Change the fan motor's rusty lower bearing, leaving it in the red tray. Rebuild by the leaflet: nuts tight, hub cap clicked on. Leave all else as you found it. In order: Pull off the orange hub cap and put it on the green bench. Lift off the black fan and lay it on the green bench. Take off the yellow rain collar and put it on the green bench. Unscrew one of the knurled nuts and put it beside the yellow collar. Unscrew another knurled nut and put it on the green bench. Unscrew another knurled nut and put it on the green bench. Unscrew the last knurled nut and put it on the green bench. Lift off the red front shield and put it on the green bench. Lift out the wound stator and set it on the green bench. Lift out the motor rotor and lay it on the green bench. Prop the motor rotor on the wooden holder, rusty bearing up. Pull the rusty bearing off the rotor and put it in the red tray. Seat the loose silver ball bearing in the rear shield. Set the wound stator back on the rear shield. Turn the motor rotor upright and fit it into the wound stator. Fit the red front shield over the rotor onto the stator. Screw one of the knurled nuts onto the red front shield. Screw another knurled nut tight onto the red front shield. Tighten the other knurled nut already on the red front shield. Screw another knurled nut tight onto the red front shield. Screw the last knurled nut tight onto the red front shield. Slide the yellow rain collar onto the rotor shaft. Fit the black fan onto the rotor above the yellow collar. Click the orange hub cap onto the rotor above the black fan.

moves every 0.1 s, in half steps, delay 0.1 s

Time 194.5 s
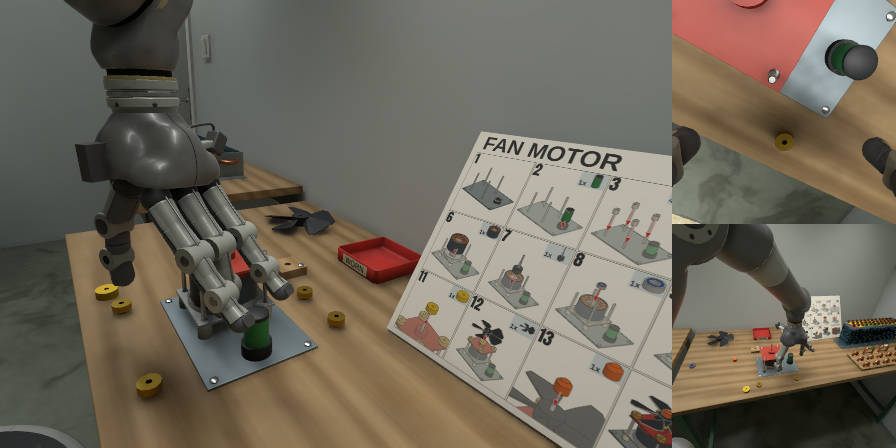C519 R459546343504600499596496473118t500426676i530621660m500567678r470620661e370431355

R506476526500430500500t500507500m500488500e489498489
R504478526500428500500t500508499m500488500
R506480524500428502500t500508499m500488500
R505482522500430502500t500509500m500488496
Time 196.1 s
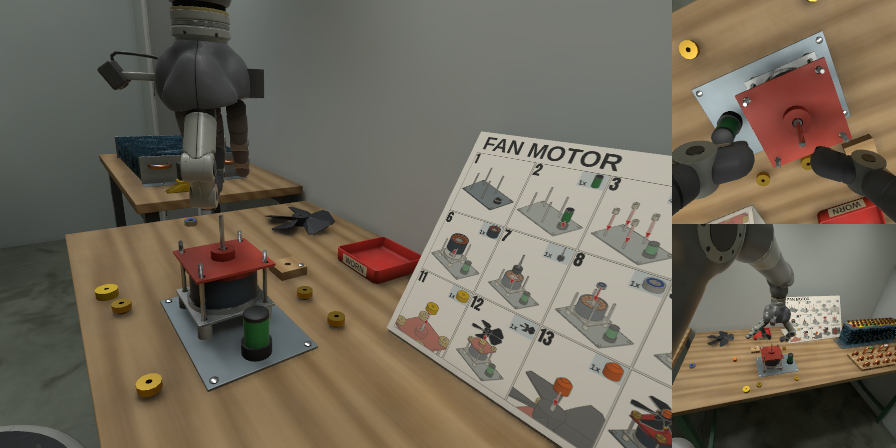C519 R464532365499600503463497593035t500467660i530620661m500525658r470620661e371434349

R503522520500446500500t500500498m500504502
R501516508500470500500t500504496m500505502
Rt500503498m500503501
hold
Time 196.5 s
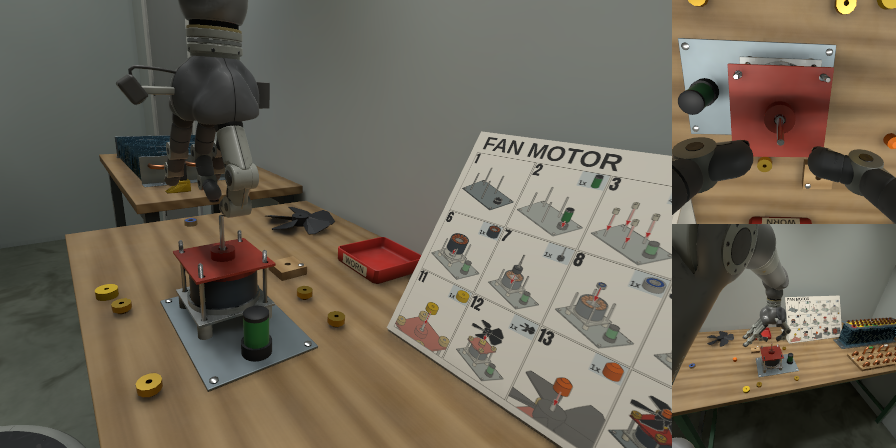C519 R464535368498600503440497580035t500469658i530620661m500527660r470619662e373436348

R500500500
R500504500
R500520500
R500536500
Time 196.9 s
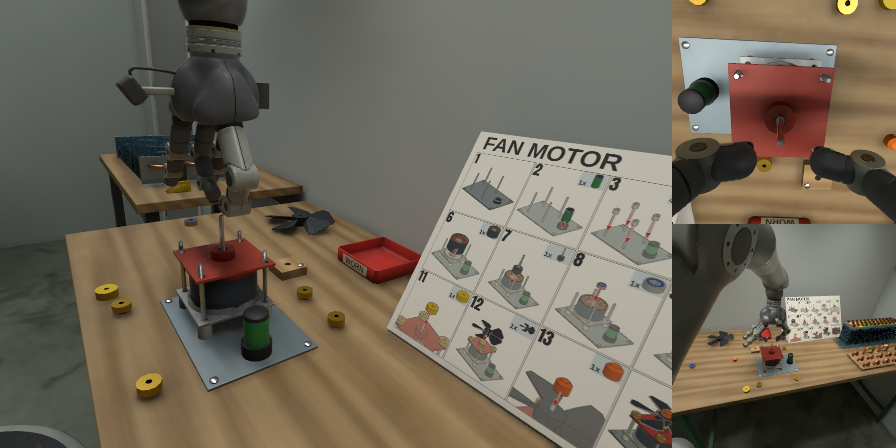C519 R464537368498600503441497580036t500469658i530620661m500528660r470619662e374436347

R498548500
R498550500
R500546500
R500540500
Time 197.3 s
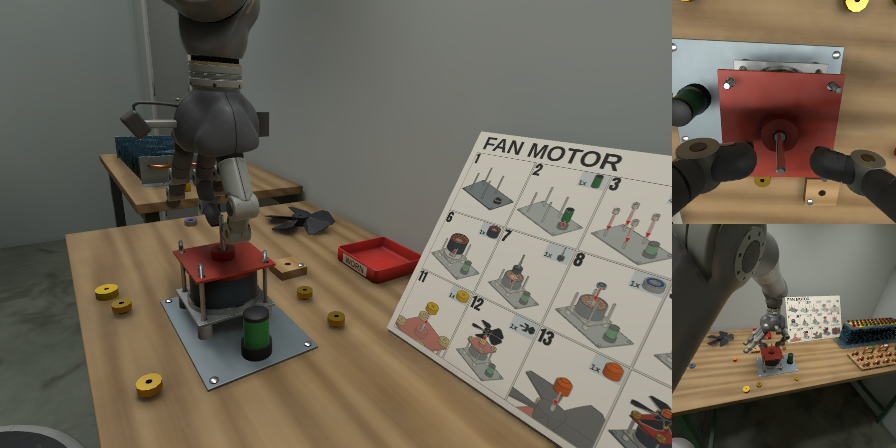C519 R464547368498600503441497581036t500469658i530620661m500528660r470619662e377439346

R500522500
hold
hold
Rt500504500m500496500r500505495
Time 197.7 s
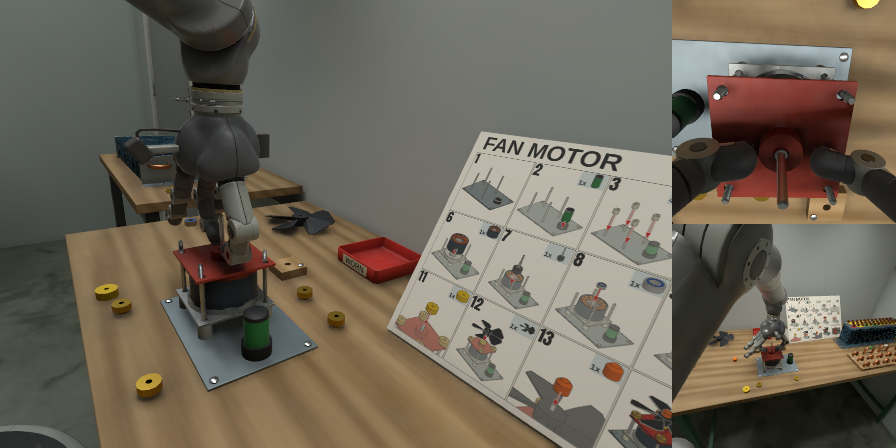C519 R464551368498600503441497581036t500469658i530620661m500528660r470619662e378440345

Rt500505500m500495500
Rt500505500
Rt500504500m500495500
Rt500498500m500495500
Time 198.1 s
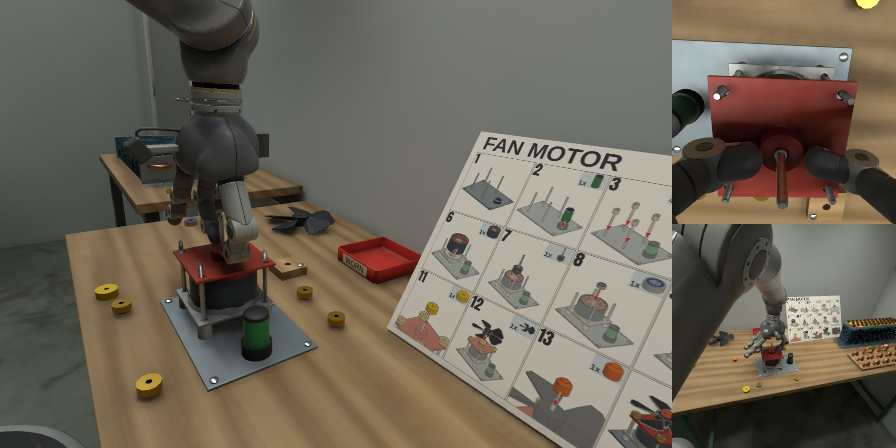C519 R464551368498600503441497581026t500474658i530620661m500523660r470619662e378440345

Rm500495500
Rm500499500
Rt500503499i500504497m500496498r500504496
Rt500508497i500499500m500491495r500501500
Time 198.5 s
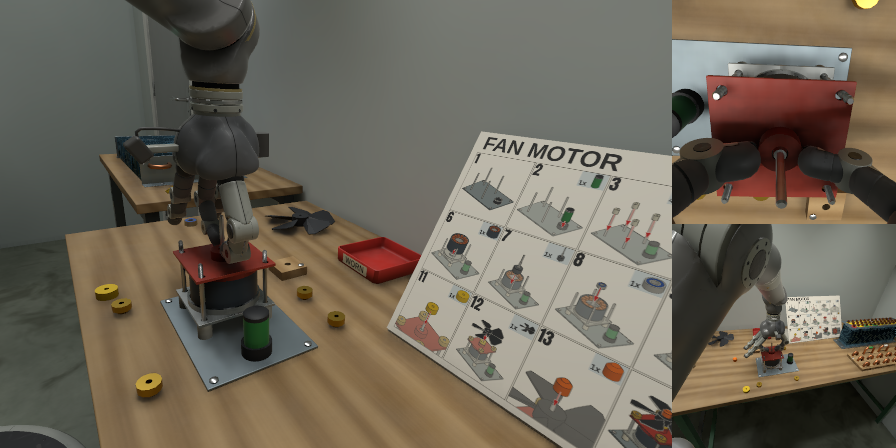C519 R464551368498600503441497581025t500472658i530620661m500520660r470619662e378440345

Rt500511496i500495504m500486493r500497503
Ri500492506r500494505
Rt500511495i500492506m500484492r500492506
Ri500492506r500493505
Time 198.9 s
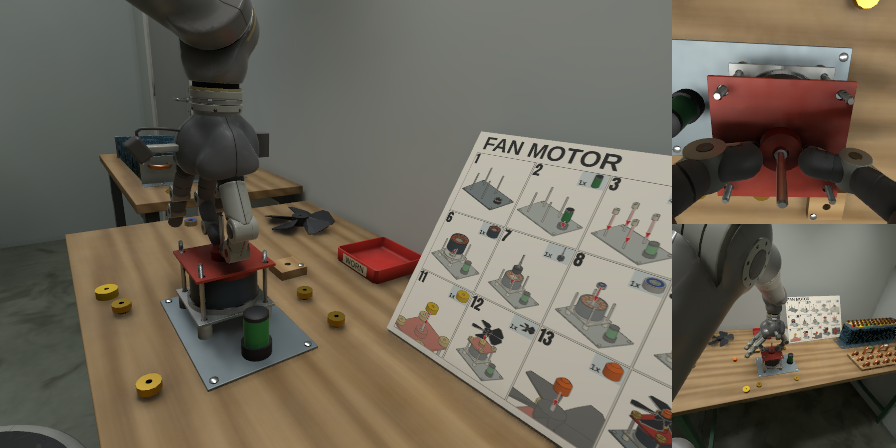C519 R464551368498600503441497581024t500473658i530613666m500520660r470612668e378440345

Ri500492505r500495504
Ri500492505
Ri500493504
Ri500493504
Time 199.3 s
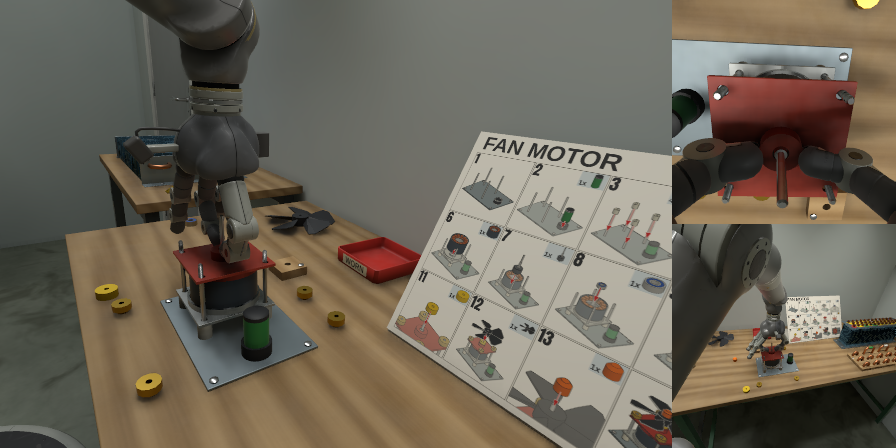C519 R464550368498600503441497581024t500473658i530605671m500520660r470608670e378440345

R500498500i500494503r500499500
R500478500
R500456500i500496502r500497501e486490499
R500440500i500496502r500494503
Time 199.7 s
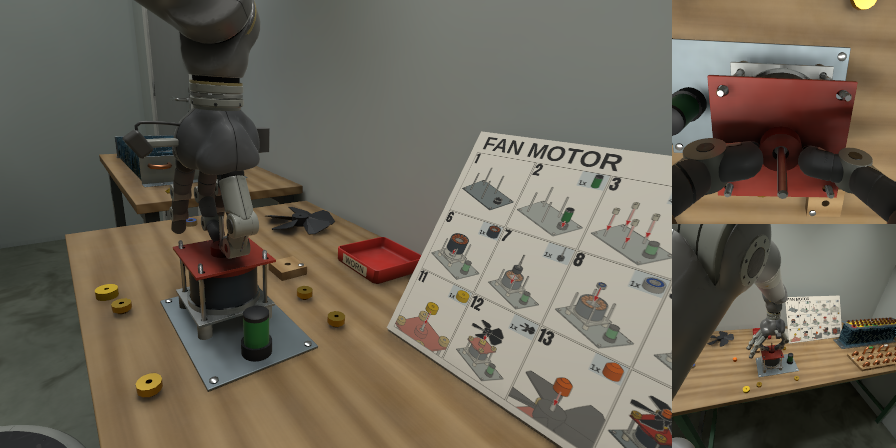C519 R464546368498600503441497580024t500473658i530599675m500520660r470606671e377439345

R500436498r500493504
R500436502r500493504
R496438504
R477454524
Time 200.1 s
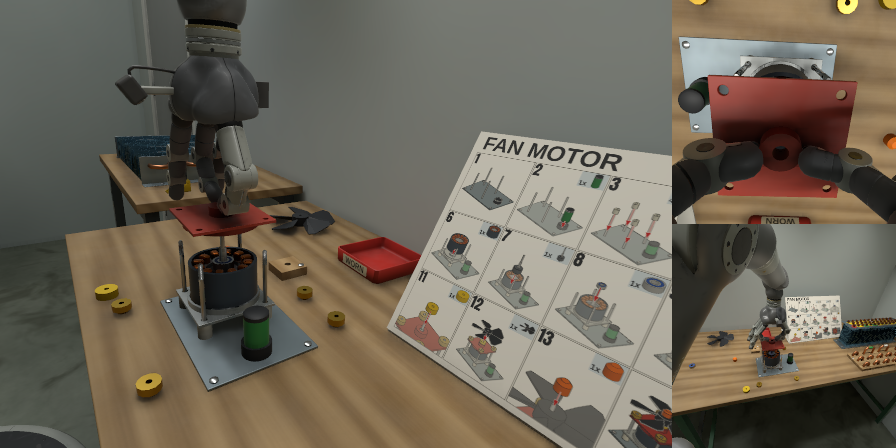C519 R464532368498600503441497580024t500473658i530596676m500520660r470599675e372435348

R457474545
R442506562
R438536566
R440556564
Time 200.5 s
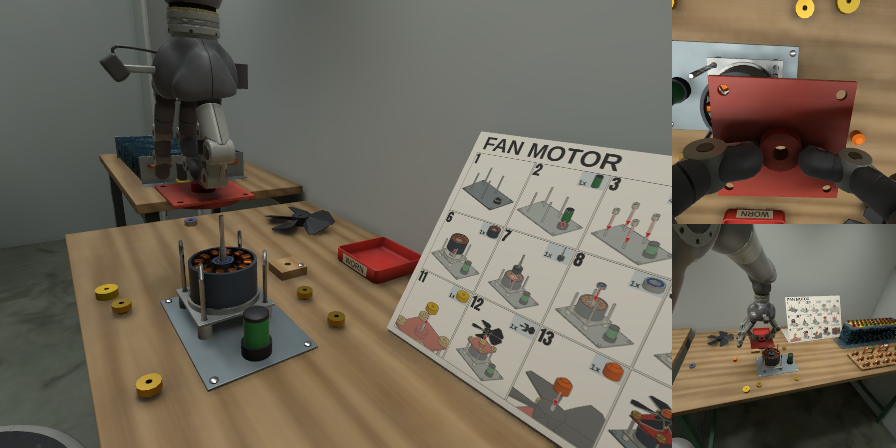C519 R452533381498600503441497581024t500473658i530596676m500520660r470598675e364429354

R440562562
R442564562e499496510
R444566560
R447572554
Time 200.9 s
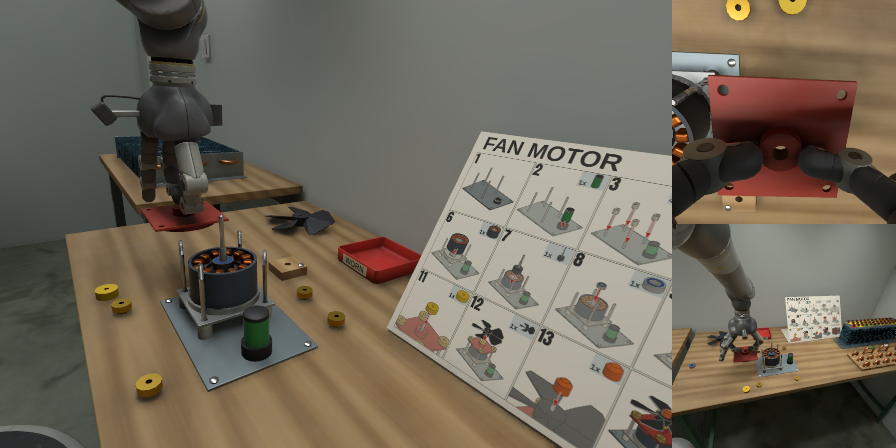C519 R440548394498600502441497581024t500473658i530596676m500520660r470598675e364428357

R451574551
R463572541
R474566528
R487554515
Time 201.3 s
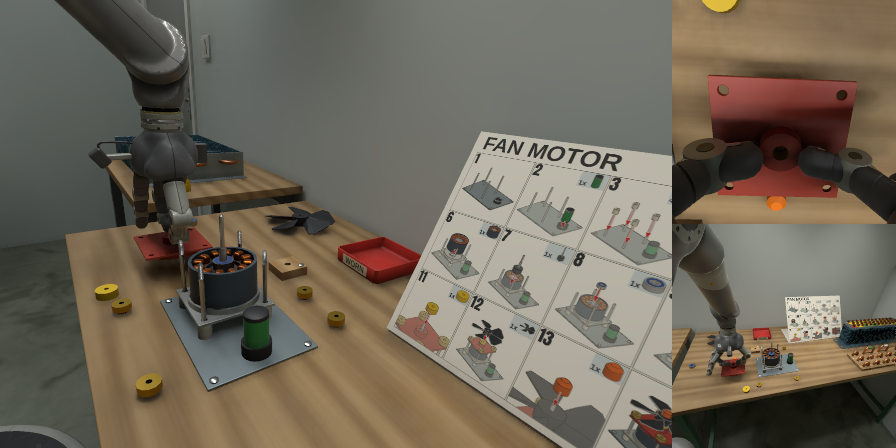C519 R431564403498600502441497581024t500473658i530596676m500520660r470598675e370431360

R496536504
R498518498
R500504498t500508496i500499500m500488494r500499500
Rt500503499m500496498
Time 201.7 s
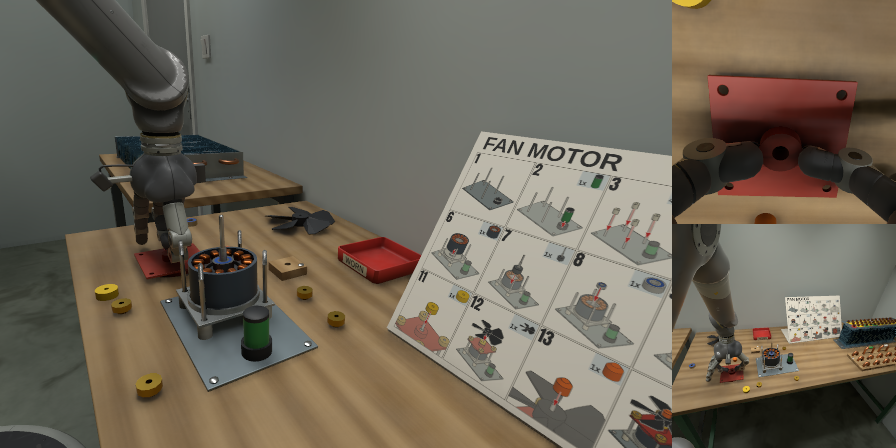C519 R430569404498600503441497581024t500473658i530596676m500520660r470598675e373433360

Rt500499500i500501500m500501500r500501500
Rt500498500i500501500m500502500r500501500
Rt500496500m500504500
R500500500t500494500i500506497m500508500r500506497
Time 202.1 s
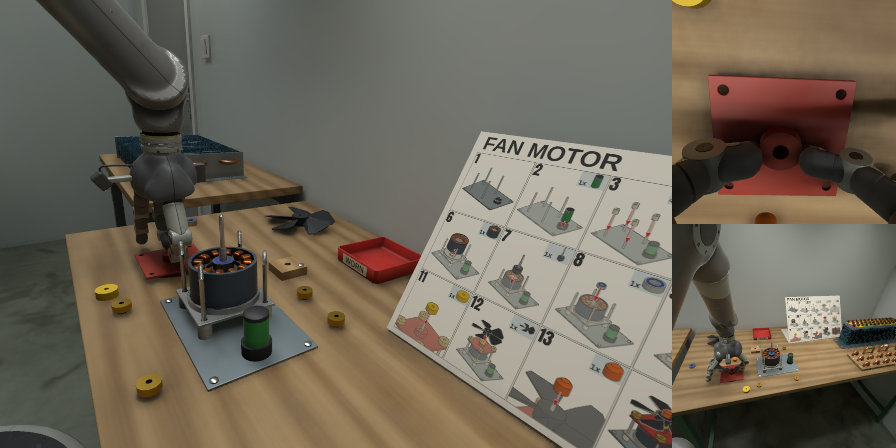C519 R430569404498600503441497581027t500472658i530596676m500522660r470598675e373432360

Rt500497500i500516491r500514491
Ri500521487r500519487
Ri500519487r500517488
Rr500513490
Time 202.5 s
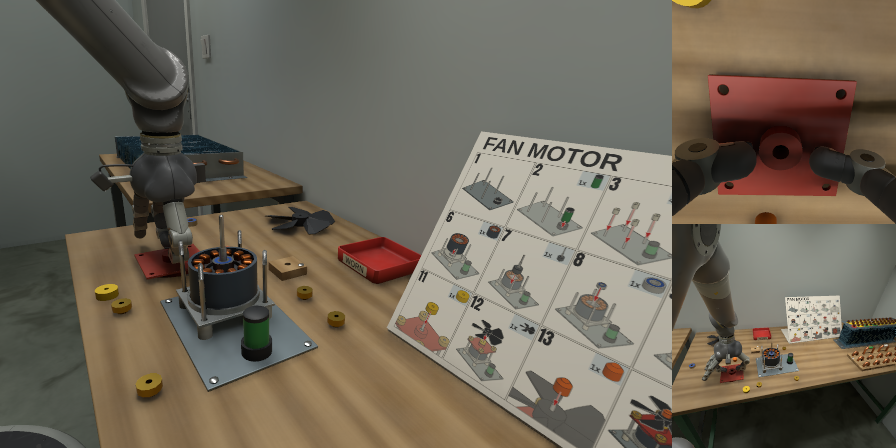C519 R430569404498600503441497581037t500469658i530618663m500528660r470618663e373433360

Ri500508493r500508493
Ri500505495r500505496
hold
hold
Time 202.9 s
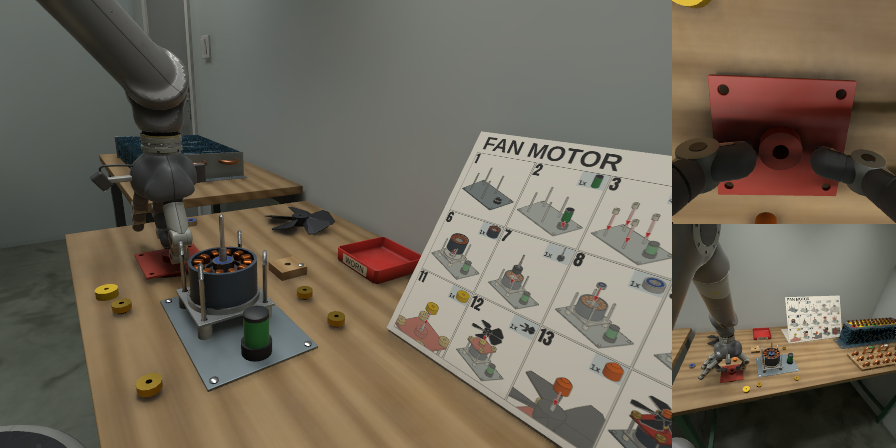C519 R430569404498600503441497581037t500469658i530623658m500529660r470625657e373433360

R500476500i500502499
R500458500
R500468500
hold
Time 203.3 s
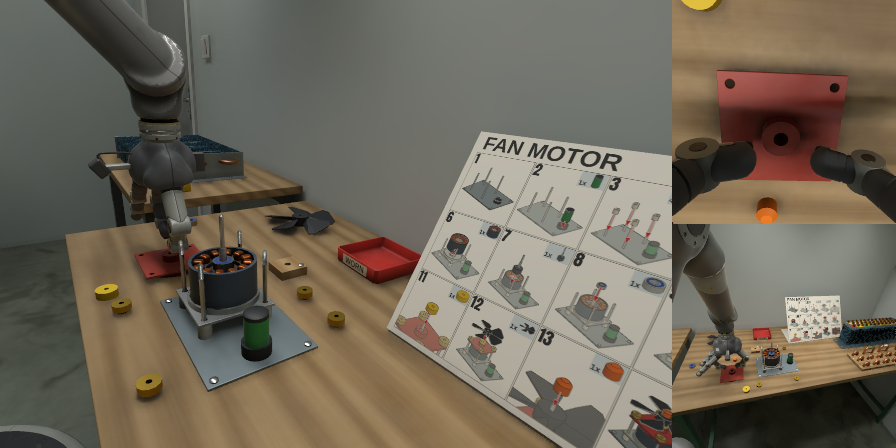C519 R430563404498600503441497581037t500469658i530625657m500529660r470625657e369430360

hold
hold
hold
Rt500494507m500507506
Rt500476518m500526517
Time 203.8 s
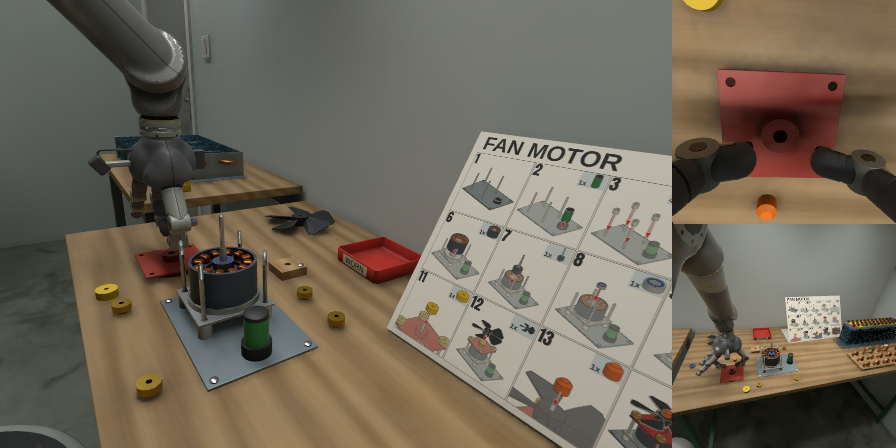C519 R431563404498600503441497581039t500468659i530625657m500530661r470624657e369430360

Rt500453520m500548519
Rt500451513m500553511
Rt500460502
Rt500477496m500517497
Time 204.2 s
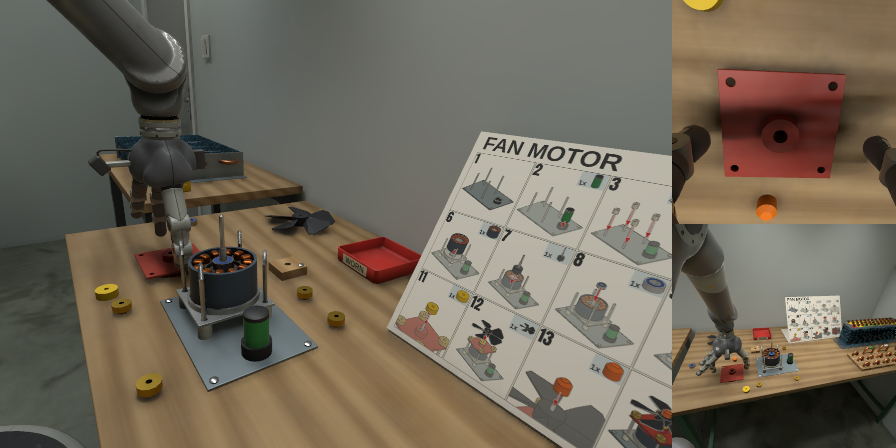C519 R431563404498600503441497581151t500414678i530625657m500588679r470624657e369430360

hold
hold
R504468494t500503499m500496500
R511434487t500511500m500487500
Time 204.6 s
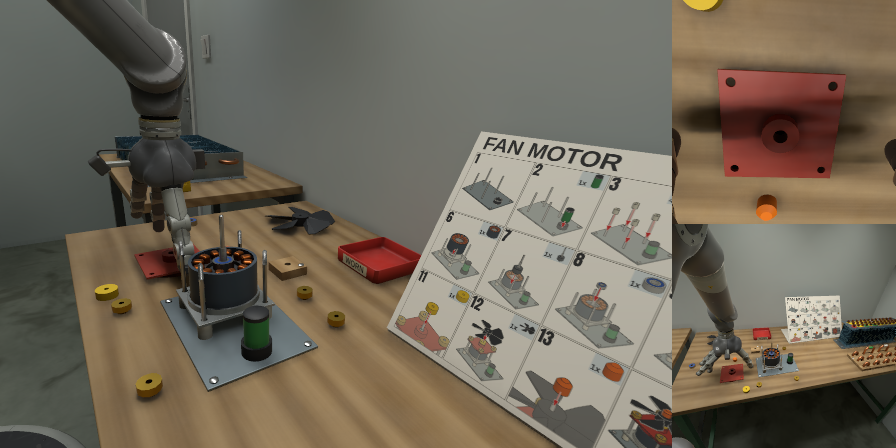C519 R431561403498600503441497581152t500409676i530625657m500589678r470624657e367429360

R524414474t500511500
R538410461t500511500m500489500
R549412451t500508500m500489500e479494487
R554420442t500507499m500488500e495502482
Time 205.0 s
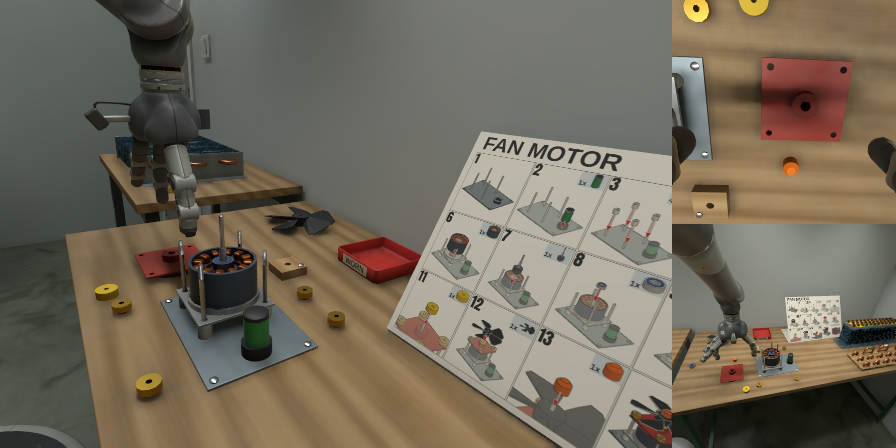C519 R440539394499600503441497580125t500423677i530625657m500572678r470624657e359426359

R562430434498500500500t500506499m500490500e509508479
R568442431t500507499m500496500
R573462425t500507500m500497500
R575488421t500500501m500497500
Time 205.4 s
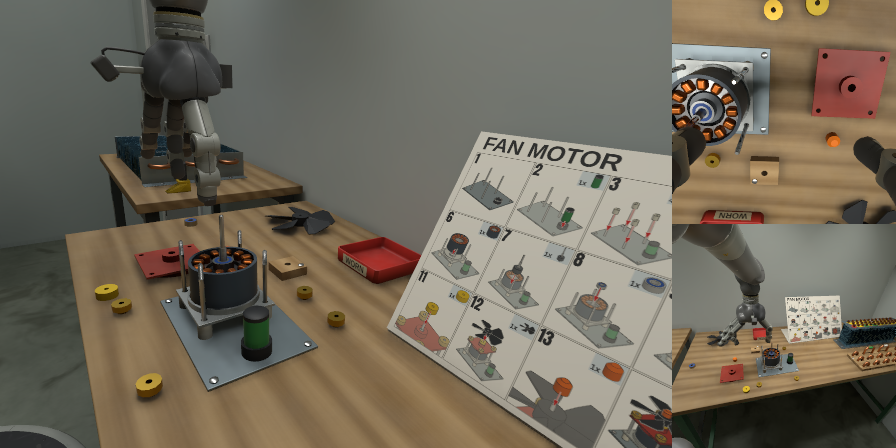C519 R455528378498600503441497580111t500430676i530625657m500565678r470624657e363428354

R566532432t500502501i500498502m500488500r500498501
R549568447498500498500t500503500i500499500m500499500r500500499
R528578470t500505499m500502500r500501499
R511566489i500501499
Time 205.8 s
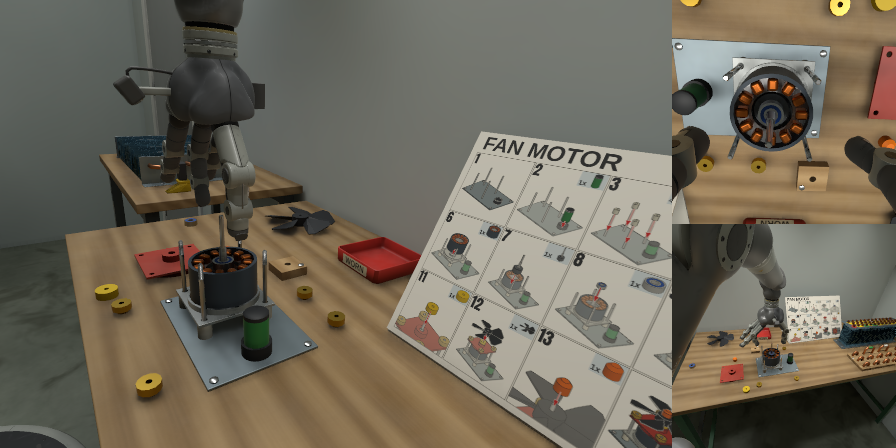C519 R464540368498600502441497580105t500432676i530621660m500561678r470624657e374436347

R502538498i500505496
R500512500t500501500i500505496
hold
hold
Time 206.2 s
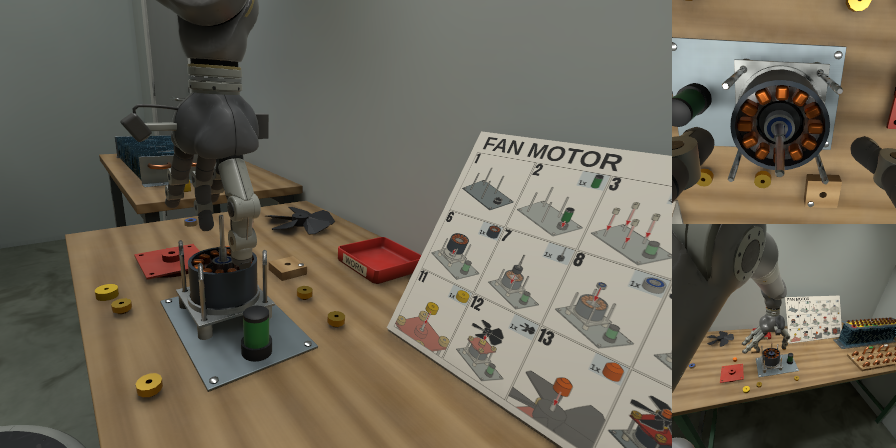C519 R464545368499600502441498580106t500434676i530624658m500563678r470625657e376438347

R498522500
R498544500
R498552500e517518487
R498544502e515516487
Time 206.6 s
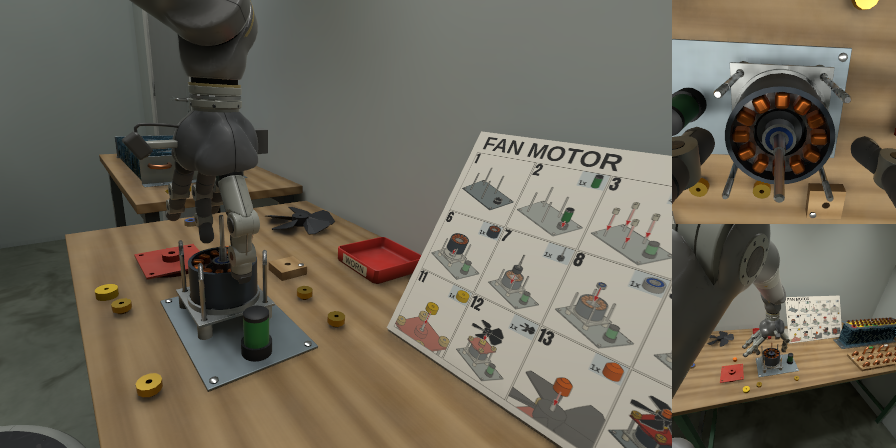C519 R464553368499600502441498580106t500434676i530623658m500563678r470625657e379440345

R498524500
R500508500
R500500500
hold
Rt500505500m500495500
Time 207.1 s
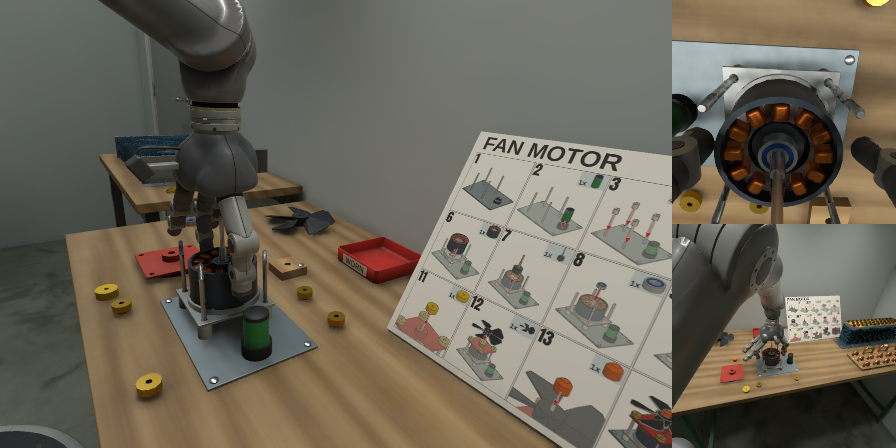C519 R464556368499600502441498580105t500434676i530623658m500563678r470625657e380441344

hold
hold
Rt500503500m500495500
Rm500495500
Rt500502500m500495500
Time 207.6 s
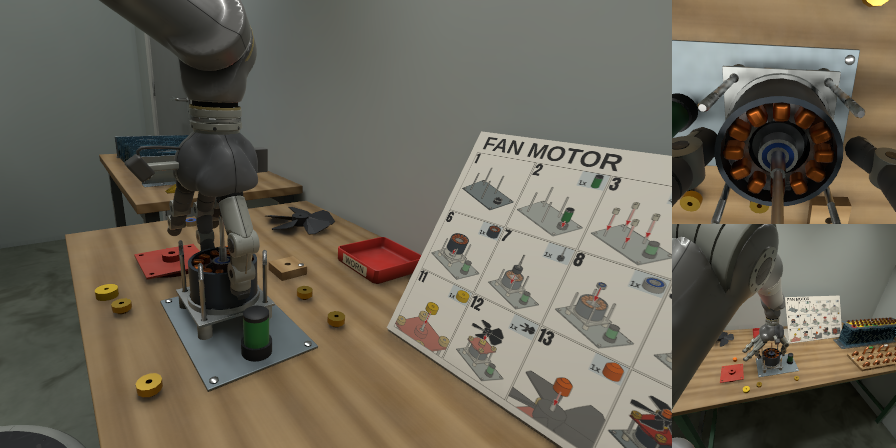C519 R464556368499600502441498580095t500439676i530623658m500557678r470625657e380441344

Rt500503500m500495500
Rt500504500m500495500
Rt500499500m500495500
Rm500495500
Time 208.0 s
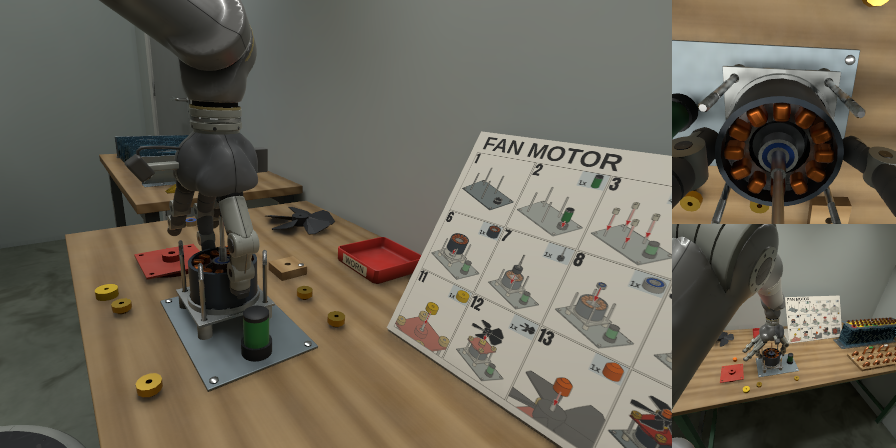C519 R464556368499600502441498580088t500439676i530623658m500551678r470625657e380441344

Rt500506500i500501499m500491499r500499501
Rt500520499i500498502m500474496r500495504
Rt500532496i500494505m500457489r500493506
Rt500534495i500491507m500453486r500493506
Rt500536494i500491507m500451485r500492506
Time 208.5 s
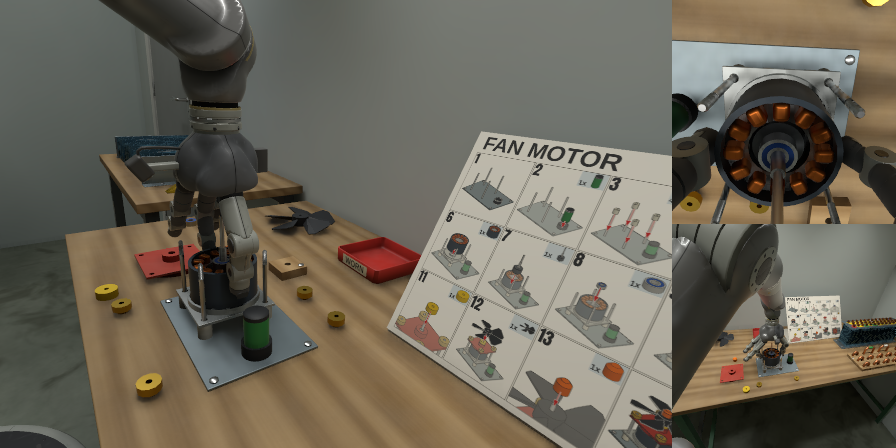C519 R464556368499600502441498580083t500442676i530616664m500549678r470619662e380441344

Ri500493505r500492506
Rr500492506
Ri500499501r500492505
Rr500492505
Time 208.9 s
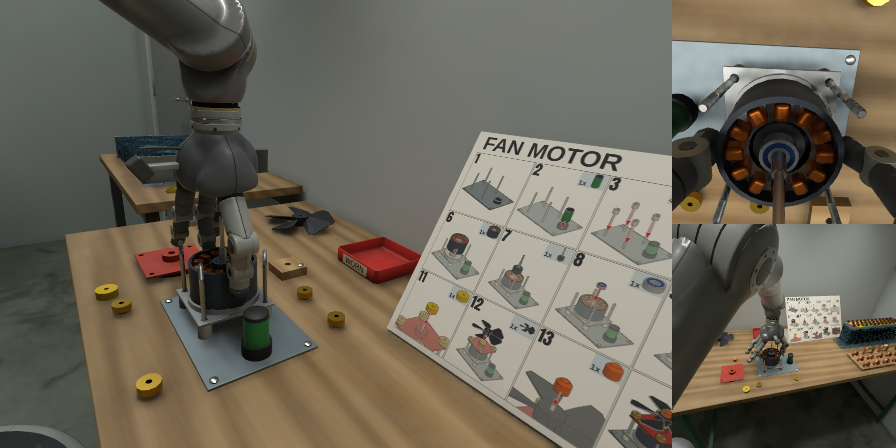C519 R464556368499600502441498580083t500443676i530606671m500549678r470610669e380441344

hold
Rr500493504
R500484500
R500458500
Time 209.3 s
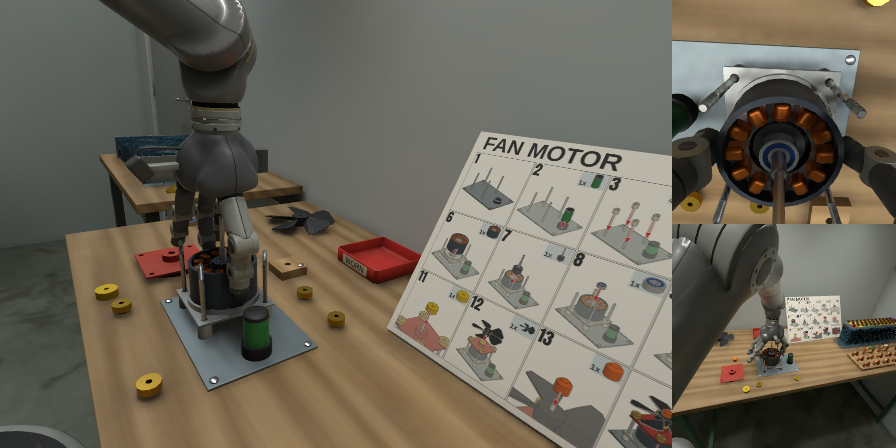C519 R464555368499600502441498580083t500443676i530608670m500549678r470602673e380441344

R500432500r500496502
R498414500
R500414500
R500418500
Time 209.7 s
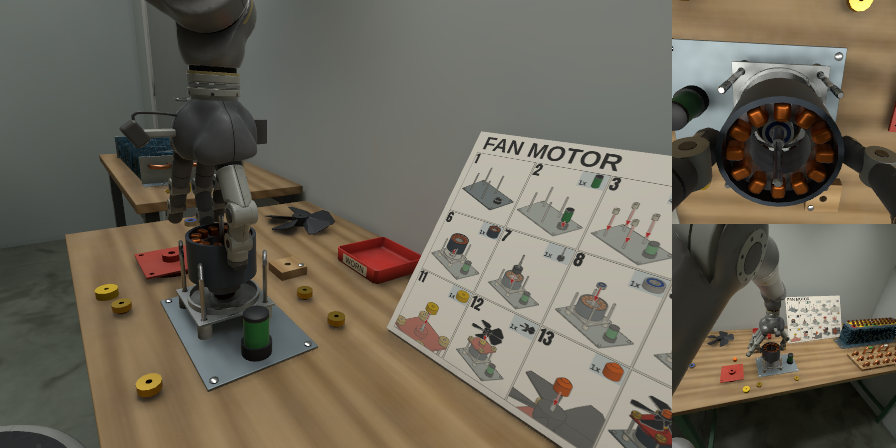C519 R464542368499600502441498580083t500443676i530608670m500549678r470598675e374436347

R500420502
R500420502r500498500
R505436482500514500500
R512464445500538500500
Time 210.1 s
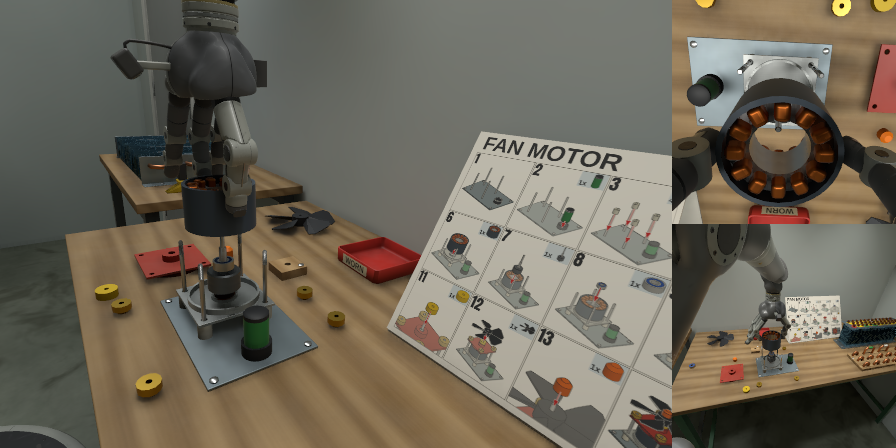C519 R464525368499600502442498581083t500443676i530608670m500549678r470596676e370433350

R519494421500558500500m500450485r500498501
R520516414500568502500e516518475
R519528421498570500500
R519532423498572500500
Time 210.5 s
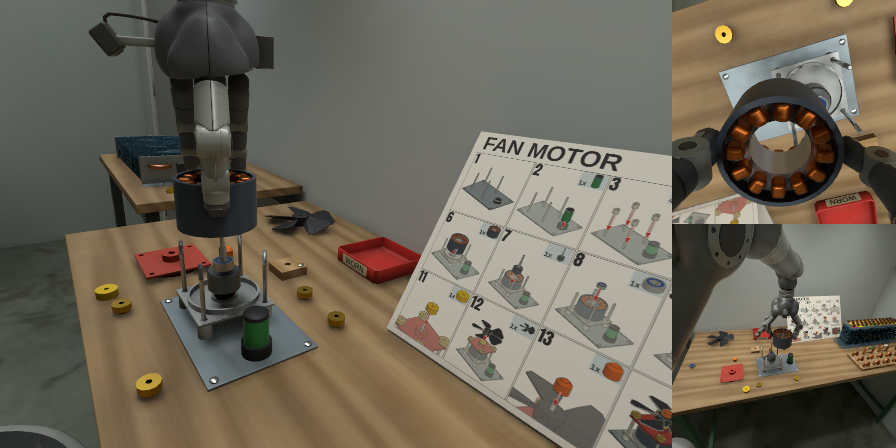C519 R468526351499600502483498599083t500443676i530608670m500549678r470595676e373436345

R517534427500572500500
R519538425500570498500
R519544419498562498500
R518550415498550500500
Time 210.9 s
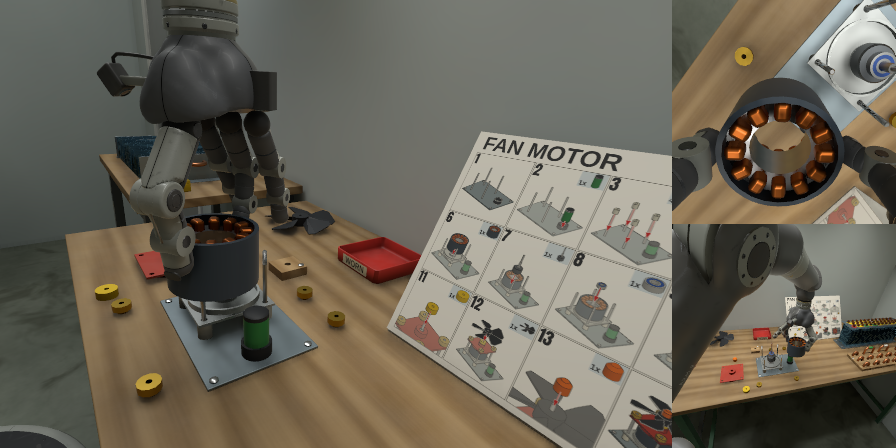C519 R473537332500600502543498590083t500443676i530608670m500549678r470594676e378442341

R520556414498532500500
R521560416500512498500
R517562427e525550456
R512562443e524546462
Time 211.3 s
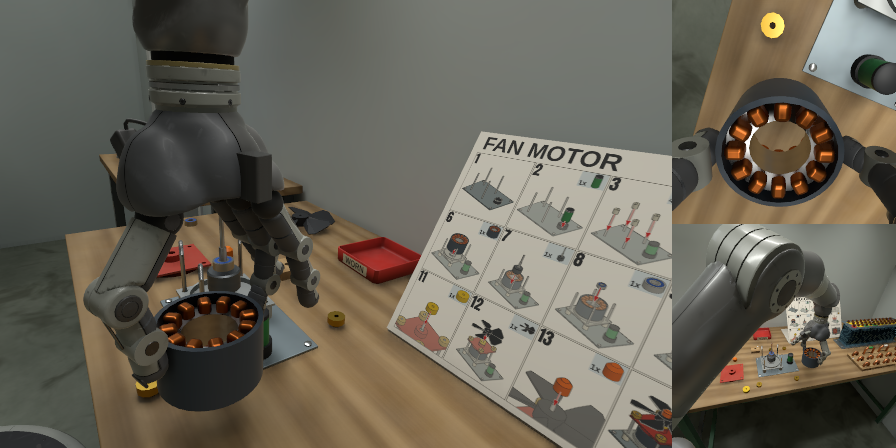C519 R478552313500600502556498583083t500443676i530608670m500549678r470594677e385453332

R508554465e519534477
R503540488498498498500e511520487
R500520500
R498502502
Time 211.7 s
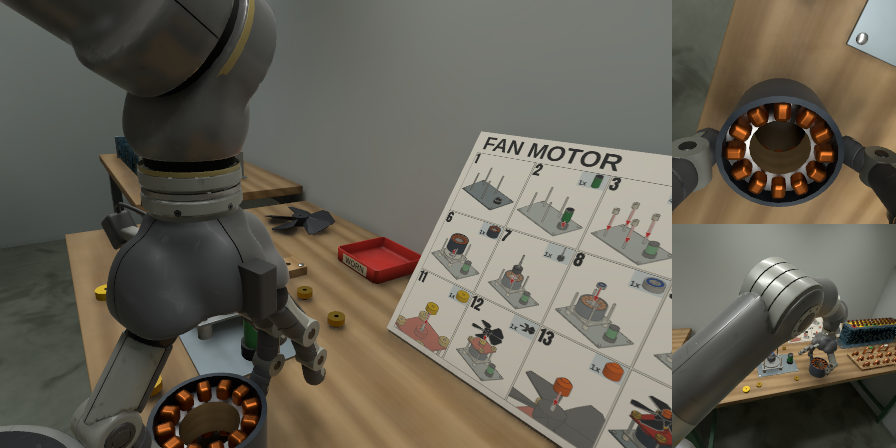C519 R479563309500600502556498583083t500443676i530608670m500549678r470594677e388458328

R498500502t500518499m500474496
Rt500500501m500500501
Rt500498500m500501500
Rt500497500m500502500
Rt500497500m500503500
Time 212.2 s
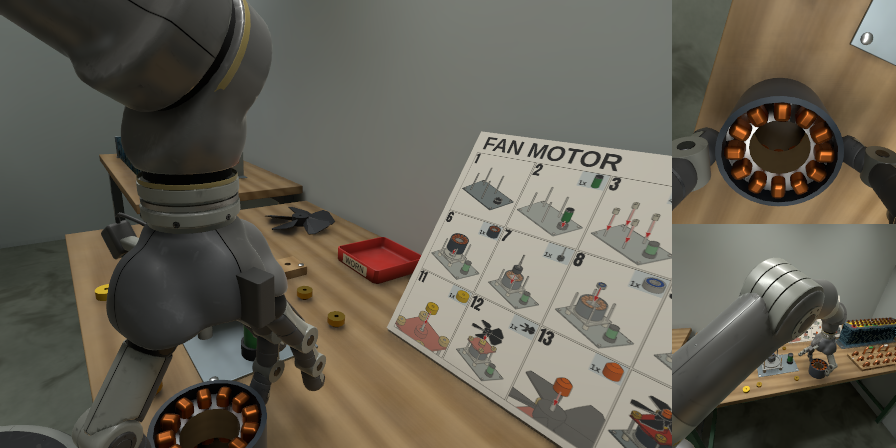C519 R479563309501600502555498583088t500440676i530608670m500551678r470594677e388458329

Rt500493500i500505497m500510500r500509496
Rt500490500i500509494m500512500r500519490
Rt500494500i500507495r500523486
Rt500499500i500506495r500519487
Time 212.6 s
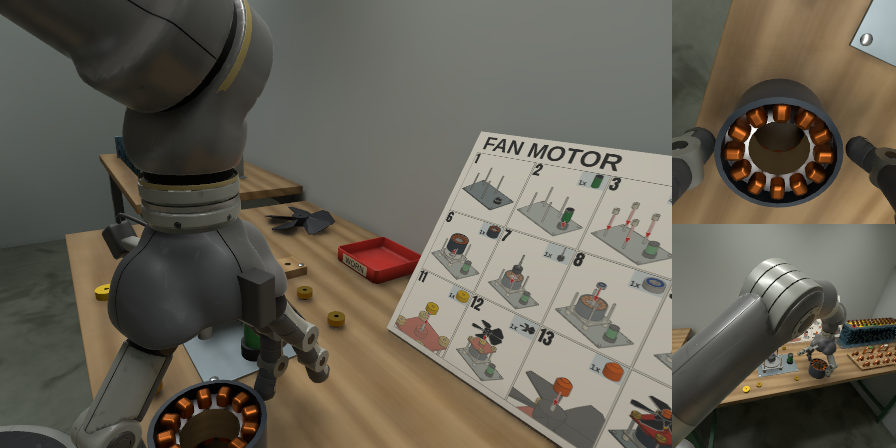C519 R479563309501600502555498583107t500432676i530614666m500562678r470610668e388458329

R500500500i500508493r500512490
Ri500505496r500508493
Ri500510491r500505496
hold
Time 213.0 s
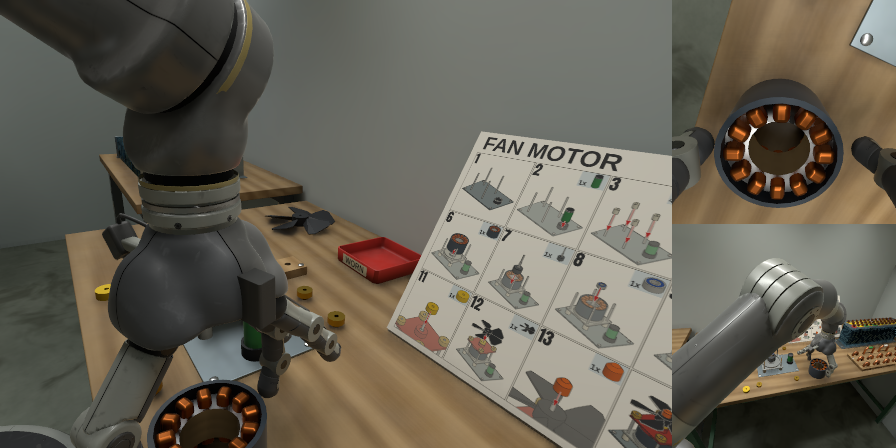C519 R479563309501600502555498583106t500434676i530620662m500564678r470623658e388458329

Ri500505496r500501499
Ri500505496
R500482500
R500450500i500501499r500504496
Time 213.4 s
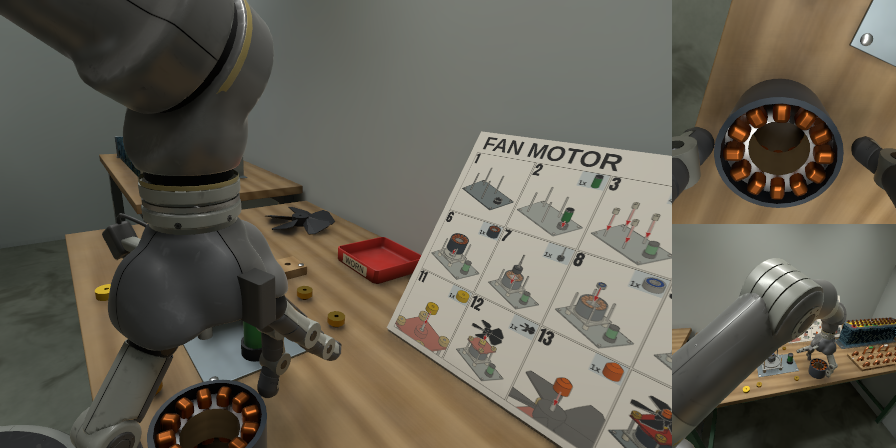C519 R479560309501600502555498583106t500434676i530624658m500564678r470620661e388458329

R495428516502504502500t500508500m500492500r500504496
R489428547504508506500t500512500m500489500
R485440573507512510500m500489500
R480454590509516511500t500508500m500488500
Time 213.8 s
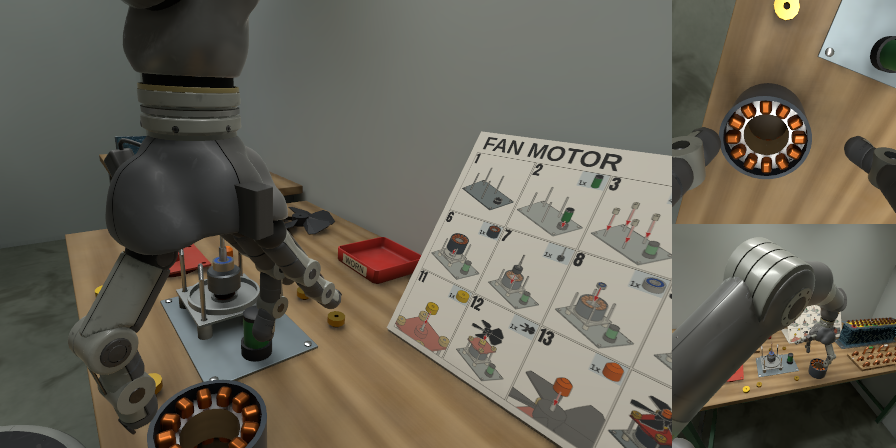C519 R476545321497600505561498579086t500444676i530623659m500553678r470620661e385451335

R476464596511518511500t500505500m500488500
R476472600511518513500t500504500m500488500
R477478602513518513500t500506500m500495500
R477484604513518511500t500511500m500495500e493484518
